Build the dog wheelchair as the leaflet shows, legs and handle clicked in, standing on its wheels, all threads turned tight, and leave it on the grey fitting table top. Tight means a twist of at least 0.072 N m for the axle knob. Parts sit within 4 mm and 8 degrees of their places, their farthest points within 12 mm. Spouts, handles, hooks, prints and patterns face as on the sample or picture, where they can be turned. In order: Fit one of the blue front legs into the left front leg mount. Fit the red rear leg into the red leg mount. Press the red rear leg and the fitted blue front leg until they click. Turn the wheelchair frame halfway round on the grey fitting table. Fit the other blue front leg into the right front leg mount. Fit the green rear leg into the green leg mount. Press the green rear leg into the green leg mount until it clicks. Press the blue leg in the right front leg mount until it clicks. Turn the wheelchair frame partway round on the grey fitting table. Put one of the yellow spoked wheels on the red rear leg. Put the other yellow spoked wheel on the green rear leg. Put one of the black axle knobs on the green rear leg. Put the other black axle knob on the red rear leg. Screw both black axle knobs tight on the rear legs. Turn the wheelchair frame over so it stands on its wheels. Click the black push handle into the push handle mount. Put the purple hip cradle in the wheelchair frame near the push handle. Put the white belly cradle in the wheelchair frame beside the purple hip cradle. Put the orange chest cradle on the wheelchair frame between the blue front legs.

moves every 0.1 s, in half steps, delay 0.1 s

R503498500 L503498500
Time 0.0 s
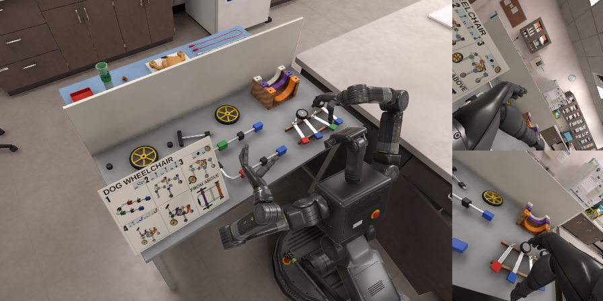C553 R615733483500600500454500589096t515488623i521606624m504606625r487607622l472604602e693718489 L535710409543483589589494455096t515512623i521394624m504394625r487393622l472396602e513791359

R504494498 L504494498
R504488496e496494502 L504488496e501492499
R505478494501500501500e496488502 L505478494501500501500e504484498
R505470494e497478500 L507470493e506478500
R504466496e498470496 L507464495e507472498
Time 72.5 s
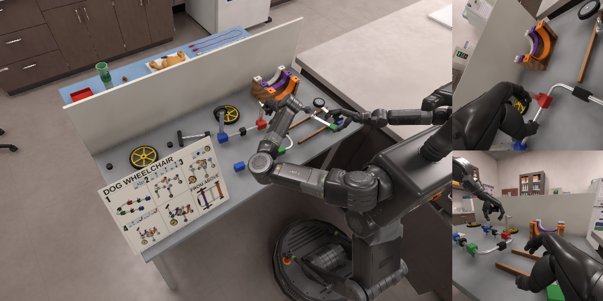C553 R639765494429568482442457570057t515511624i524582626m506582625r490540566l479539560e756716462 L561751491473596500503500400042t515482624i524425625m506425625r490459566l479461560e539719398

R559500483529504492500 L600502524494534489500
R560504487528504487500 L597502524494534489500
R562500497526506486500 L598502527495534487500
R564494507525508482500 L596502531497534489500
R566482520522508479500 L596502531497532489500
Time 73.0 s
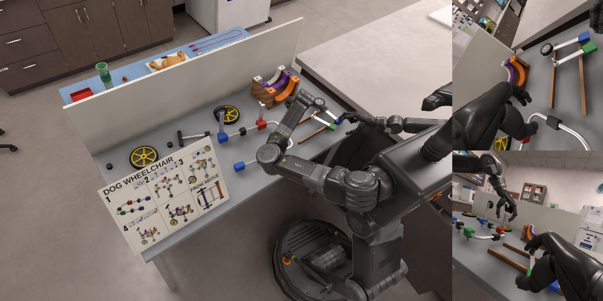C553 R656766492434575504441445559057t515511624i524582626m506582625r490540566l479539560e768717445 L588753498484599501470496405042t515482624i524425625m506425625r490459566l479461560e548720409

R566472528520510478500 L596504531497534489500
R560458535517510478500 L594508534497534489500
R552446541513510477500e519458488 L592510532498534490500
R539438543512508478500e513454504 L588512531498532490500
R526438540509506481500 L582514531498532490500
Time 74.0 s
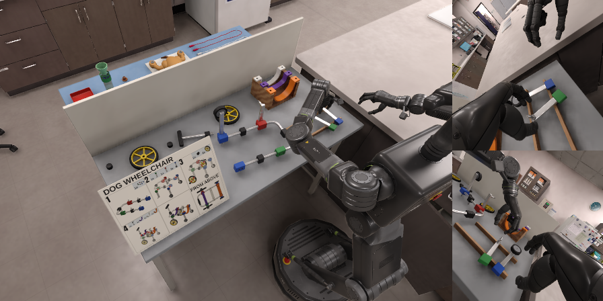C553 R679747508463588529431453555057t515511624i524582626m506582625r490540566l479539560e777703437 L630758514500600500427500432042t515482624i524425625m506424625r490459566l479461560e576715430

hold
hold
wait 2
R497498497 L498498496
hold
hold
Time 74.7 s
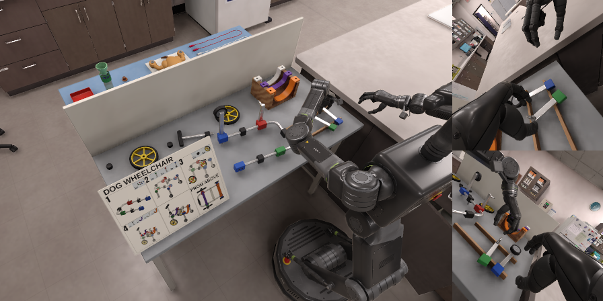C553 R679747509463588529431453555057t515511624i524582626m506582625r490540566l479539560e776703438 L630758514500600500427500432042t515482624i524425625m506424625r490459566l479461560e576716430

hold
B501499497
B506493486
B514485469
B520479456
R503504508 B520479456
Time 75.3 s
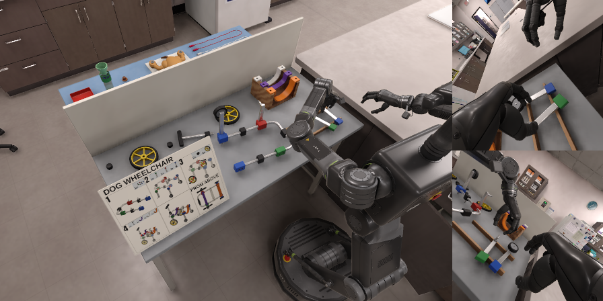C553 R685746510464588531433453557057t515511624i524582626m506582625r490540566l479539560e780703436 L636758517500600501424501435042t515482624i524425625m506425625r490459566l479461560e579716436

B515484468
hold
hold
hold
hold
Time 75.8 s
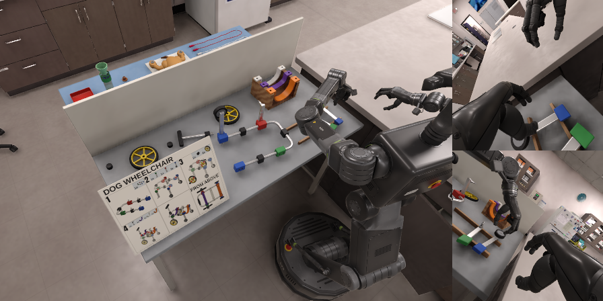C553 R702747517467588533439453564057t515511624i524582626m506582625r490540566l479539560e788704432 L654759528500600500418500443042t515482624i524425625m506424625r490459567l479461560e587716452

hold
hold
hold
hold
hold
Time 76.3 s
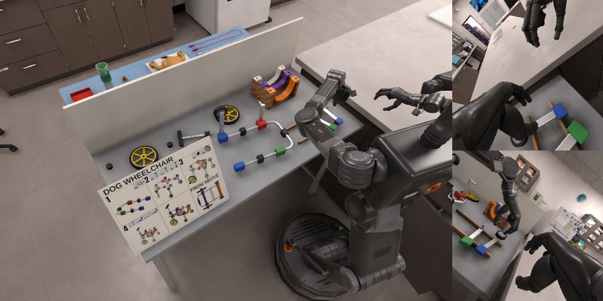C553 R701747516467588533439453564057t515511624i524582626m506582625r490540566l479539560e788703432 L654759528500600500418500443042t515482624i524425625m506424625r490459567l479461560e588715451

hold
L498498496
L500508497t500496500i500504500m500505500
L501520499e503500500
L499534499t500496500i500504500e500498500
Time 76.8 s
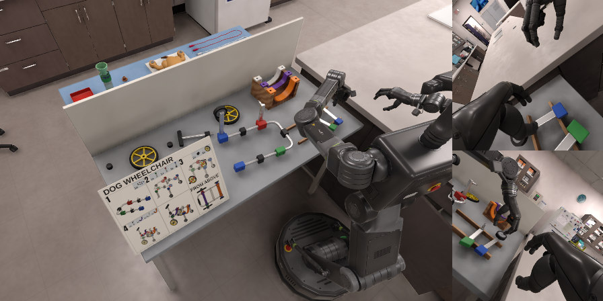C553 R701747516467588534439453564057t515511624i524582626m506582625r490540566l479539560e788704432 L653759527500600500418500443041t515481624i524425625m506425625r490459567l479461560e588716451

L496540496t500496500i500503500m500503500e499498501
L496534496t501492499i500504500m500504499r500500499l500500499e500502500
L497522497t500500501i500501500m500501500l500499500e501500501
L498510496t500495499i500503499m500503499
Lt500502501i500500501m500499501l500500501
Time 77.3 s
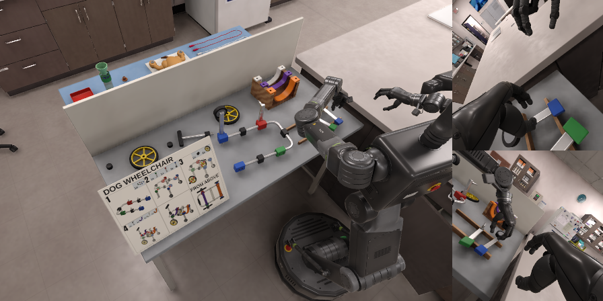C553 R701747516467588534439453564057t515511624i524582626m506582625r490540566l479539560e788704432 L653768527500600500418500443027t515473624i524431625m506432625r490459566l479461559e587716451

Lt500501500
Li500499501
L499500499
L499512499e506496503
L501524499e509494505
L500538500e513498504
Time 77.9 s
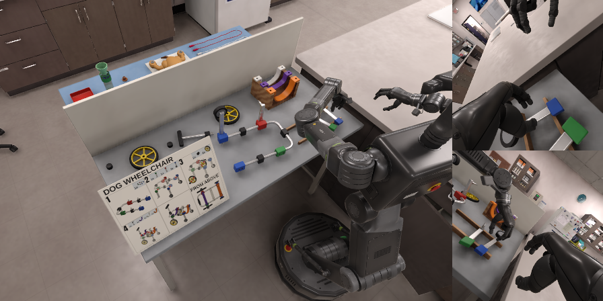C553 R701747516467588533439453564057t515511624i524582626m506582625r490540566l479539560e788703432 L653770527500600500418500443029t515475624i524431626m506431626r490459566l479461560e587716451

L500546500e517506502
L499542499499500499500e518510501
L500532497
L500524497
L500520497501500501500
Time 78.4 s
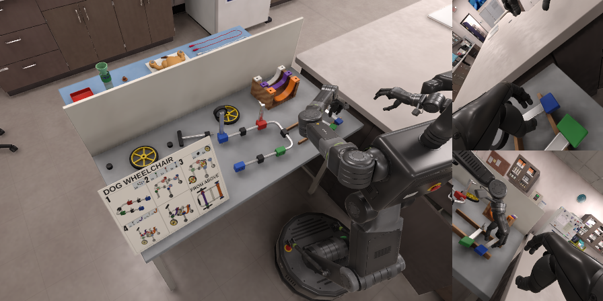C553 R701747516467588534439453564057t515511624i524582626m506582625r490540566l479539560e788703432 L653780527501600499418500443029t515475624i524431626m506431626r490459566l479461560e591717451

L497512497
hold
hold
hold
Lt500497500i500504500m500503500
Lt500495500i500507500m500505500
